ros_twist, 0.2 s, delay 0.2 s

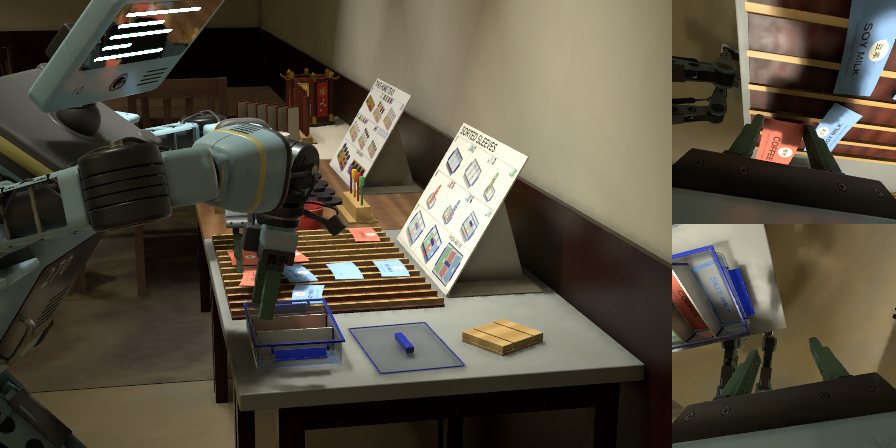R 468 -138 136, -17 -9 -98, 35 -94 2, 68. L 360 280 66, 5 -16 -98, 97 24 1, 56. Base. Camera 807 -1562 625, -16 96 -25, 99 16 0

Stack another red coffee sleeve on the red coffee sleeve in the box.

right_twist: {linear: {x: 0.000, y: 0.000, z: 0.000}, angular: {x: 0.00, y: 0.00, z: 0.00}}
right_gripper: {position: 0.068}
left_twist: {linear: {x: 0.106, y: -0.155, z: 0.027}, angular: {x: 0.14, y: -0.08, z: -1.00}}
left_gripper: {position: 0.055}
cmd_vel: {linear: {x: 0.000, y: 0.000}, angular: {z: 0.00}}
